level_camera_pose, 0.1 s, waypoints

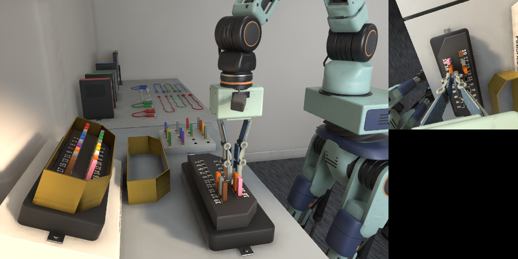R 81 290 606, 0 100 0, -98 -1 -20, 7. Base. Camera 394, 0 31 95, 100 1 0
R520572401500600500402499480007 B500500500

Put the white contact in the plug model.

R520573401500600500402500480020 B499500500
